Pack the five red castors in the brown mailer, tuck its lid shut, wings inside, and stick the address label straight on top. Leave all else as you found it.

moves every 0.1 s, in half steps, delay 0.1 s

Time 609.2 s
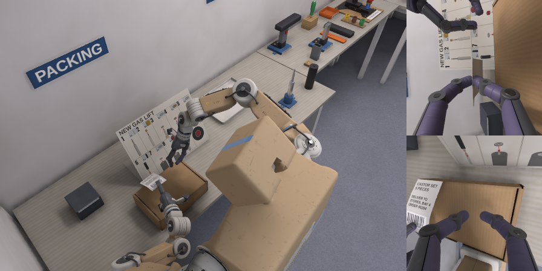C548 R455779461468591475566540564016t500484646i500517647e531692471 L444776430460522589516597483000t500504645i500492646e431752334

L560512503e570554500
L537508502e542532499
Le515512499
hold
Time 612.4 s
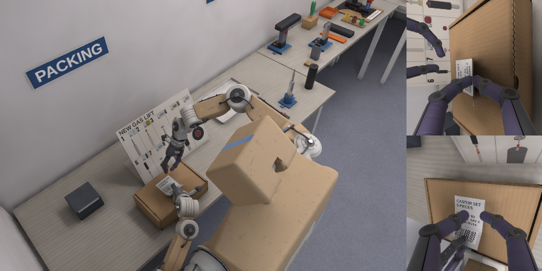C548 R448783453468591475566540564016t500484646i500517647e525694467 L458790432474564572547574452000t500504645i500492646e453771328

R487530475 L501502497491500491500
R497518490
R501504497
hold
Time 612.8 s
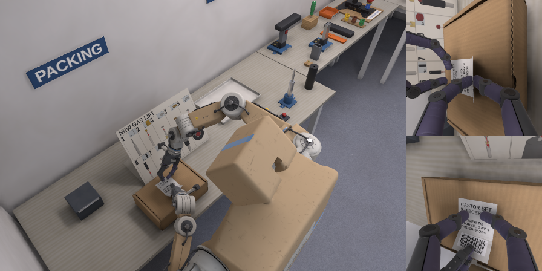C548 R445789449468591475566540564016t500484646i500516647e520699463 L458790432477569569551568448000t500504645i500492646e462774329

hold
hold
hold
R501496497
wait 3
R502506499 Lt500493497i500512495
R501516497 Lt500501500i500501500
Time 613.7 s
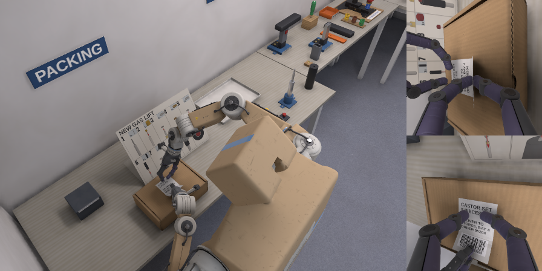C548 R445789449467591475566541564016t500484646i500516647e520699463 L458790432477569569551569448000t500504645i500492646e461774329

R503520496 L502496499t500502500i500498500
R503516496 L500494500t500504500i500496500
L498492501t500509500i500491500
R501506497i500505503 L499492503t500511499i500494500
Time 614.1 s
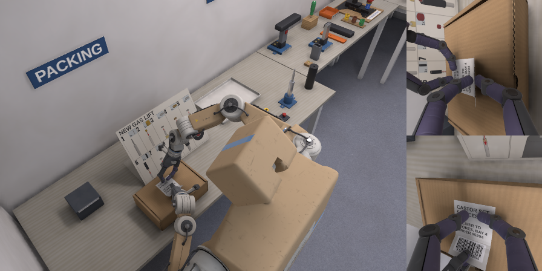C548 R445792449467591476566540564011t500484646i500511644e520702463 L457790432477569569551569448002t500508646i500490646e462774329

R500506496i500506504 L499494503t500510499
R499502494i500508504 L499492503t500506500
R495490489i500509505 Lt500503500
R486480482i500510504
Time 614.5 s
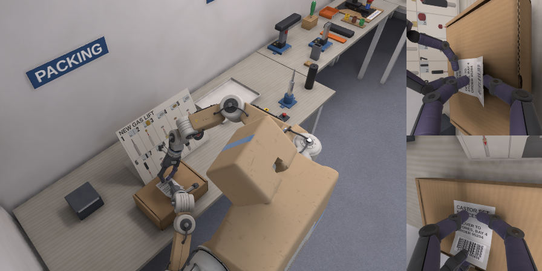C548 R445792449468591476566540564012t500484646i500512645e519702463 L457789433477569569551569448018t500519645i500485646e462774330

R473488469i500508503
R467500461i500503500 Lt500499501
R476510470i500498499 Lt500498501
R487518484i500498499 Lt500497501
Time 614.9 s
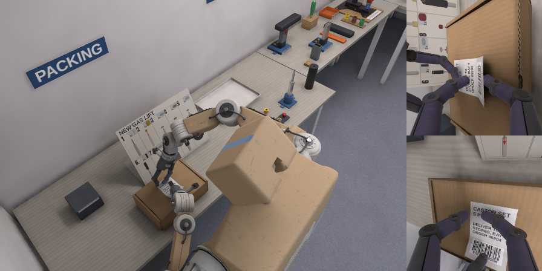C548 R439790443468591475566540564018t500484646i500518647e515702458 L457789433477569569551569448018t500520646i500485646e462774330

R496516493
Lt500498500
Ri500506503
R504502494i500507504 Lt500499500
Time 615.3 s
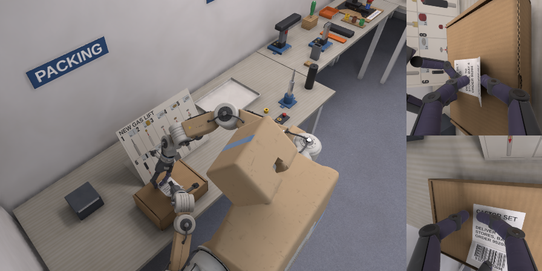C548 R438792442468591476566540564011t500484646i500511644e513704455 L457789433477569569551569448015t500516646i500485646e462774330

R510490493498500501500i500509504
R523480488i500509504
R540486486i500508503
R552498483i500502501 Lt500501500
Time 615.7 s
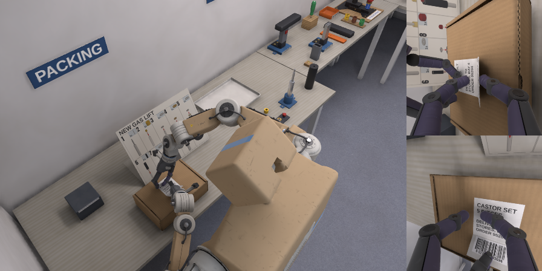C548 R441790440467591475566541563018t500484646i500518648e515702458 L457789433477569569551569448014t500515646i500485646e462774330

R540510486i500497499
R521518494 Lt500501500
R509514495i500500499
hold
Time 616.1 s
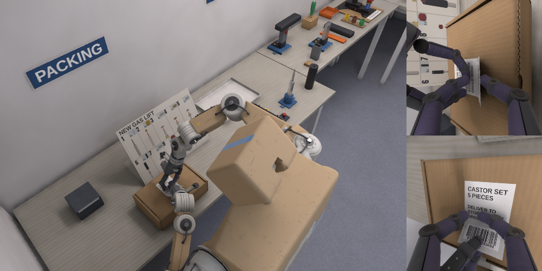C548 R448792439467591475566541563011t500484646i500512645e520701463 L457789433477569569551569448014t500516646i500485646e462774330

Ri500506502
Ri500507503
Ri500508504
Ri500510504
Ri500511504
Ri500511504
Ri500512505 L503496496
Ri500513505 L505492493
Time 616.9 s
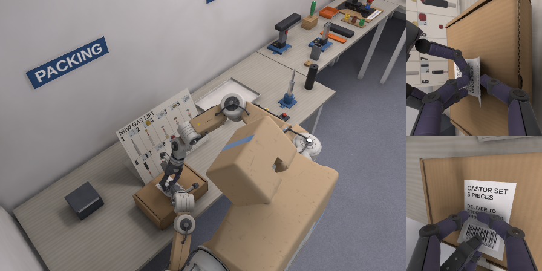C548 R448792438467591475566541563011t500484646i500511644e520701463 L457789433477569569551569448015t500516646i500485646e462774330

Ri500514505 L507490492
Ri500515505 L507490492
Ri500516505 Lt500498499
R502506499
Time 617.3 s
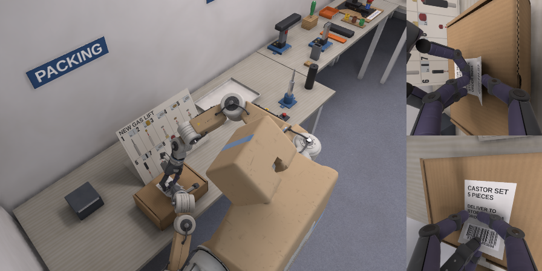C548 R448792438467591475566541563012t500484646i500512645e520701464 L457789432477569569551569448017t500518647i500485646e461774330

Ri500517505 Lt500497498
Ri500518506
Ri500519506 Lt500496498
Lt500497499
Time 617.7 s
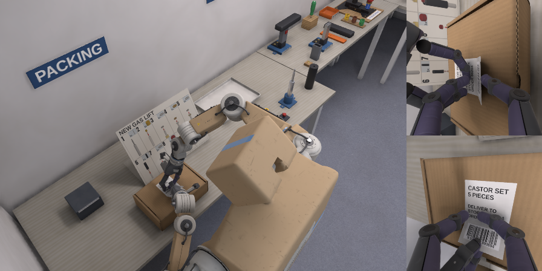C548 R448792438467591475566541563012t500484646i500512645e520701463 L457788432477569569551569448016t500518647i500485646e461774330

Ri500520505 Lt500500501
Ri500520505 Lt500501501
Ri500521505
hold
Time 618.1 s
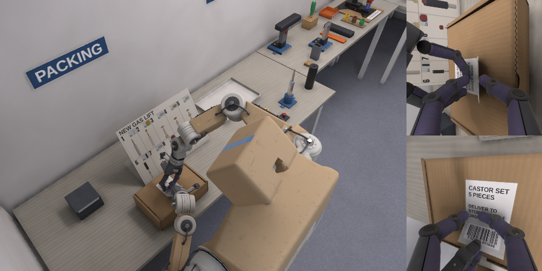C548 R448792438467591475565541563013t500484646i500513646e520701463 L457788431477569569551569448014t500516646i500485646e462774330

Ri500522505 L502496499
L505492497
Ri500523505 L508490494
L505492493
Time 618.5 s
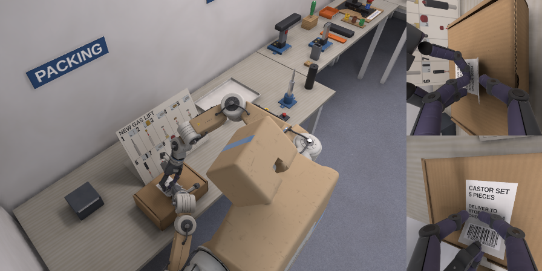C548 R447792438467591475565541563013t500484646i500513646e520701463 L458787431477569569551569448014t500516646i500485646e461774330

Ri500524505
Ri500524505
Ri500525505
hold
Ri500525505
Ri500526505 L503498501
hold
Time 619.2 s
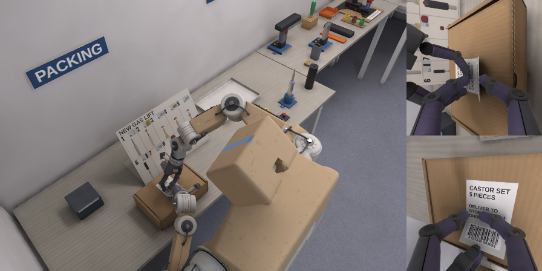C548 R447791438467591475565541563014t500484646i500514646e520701463 L458787431477569569551569448014t500516646i500485646e461773330

Ri500526505
hold
Ri500527505
hold
L505494493
Ri500528505 L510488479501500502500
